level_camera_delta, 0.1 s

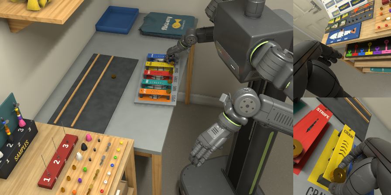R 120 1079 1482, 1 100 -1, -97 1 25, 15, tips 12 20 104, 14 57 105, 6 37 53, -8 35 47, -18 35 43. L 160 770 603, 0 100 0, 90 0 43, 81, tips 13 10 103, 18 -89 104, 3 -90 105, -11 -90 102, -24 -88 86. Base. Camera 1963, -1 67 74, 100 2 0

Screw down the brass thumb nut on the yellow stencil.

R500500501499429501507t500495500i499507500m500499505r500499503l500499501 L500499501500500500500 B500500500
